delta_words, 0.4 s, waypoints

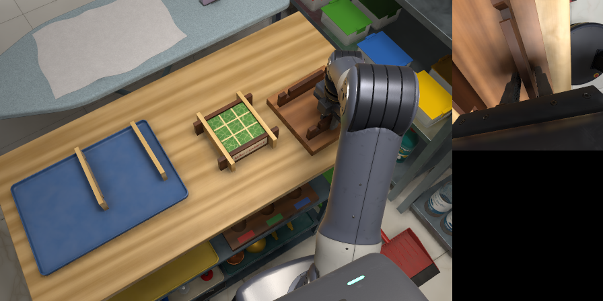R 228 951 586, 1 100 0, 54 -1 -84, 28. Base. Camera 1009, -5 88 47, 100 5 0

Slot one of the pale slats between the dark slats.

R up 21 away 1 B500500500
